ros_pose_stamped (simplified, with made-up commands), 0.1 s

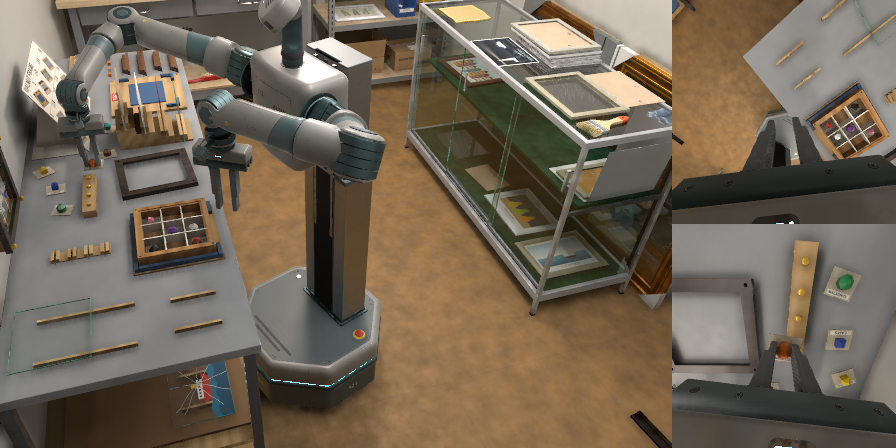R 560 -421 93, -4 -10 -99, 91 -42 0, 25. L 436 263 283, 0 0 -100, 64 -77 0, 31. Base. Camera 976 1361 1190, -49 -61 -63, -79 61 2
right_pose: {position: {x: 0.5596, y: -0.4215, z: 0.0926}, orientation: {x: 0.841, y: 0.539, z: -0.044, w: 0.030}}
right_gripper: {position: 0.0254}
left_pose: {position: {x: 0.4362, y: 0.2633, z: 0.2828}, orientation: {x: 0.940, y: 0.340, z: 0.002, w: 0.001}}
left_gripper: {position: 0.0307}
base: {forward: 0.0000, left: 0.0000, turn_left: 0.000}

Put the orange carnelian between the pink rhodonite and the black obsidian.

right_pose: {position: {x: 0.5564, y: -0.3563, z: 0.0925}, orientation: {x: 0.904, y: 0.425, z: -0.048, w: 0.024}}
right_gripper: {position: 0.0003}
left_pose: {position: {x: 0.4364, y: 0.2635, z: 0.2828}, orientation: {x: 0.940, y: 0.340, z: 0.002, w: 0.002}}
base: {forward: 0.0000, left: 0.0001, turn_left: 0.000}
